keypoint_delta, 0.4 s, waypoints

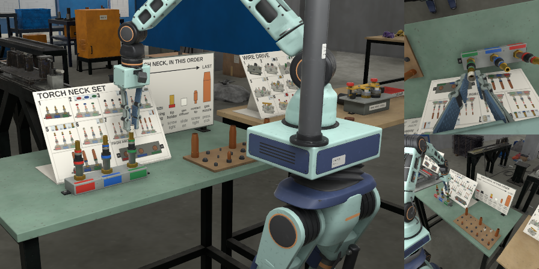R -220 407 1548, -6 99 8, -72 1 -69, 19. Base. Camera 586, 0 28 96, 100 0 0

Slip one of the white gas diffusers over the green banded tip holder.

R492509510500501470527501496 B500500500
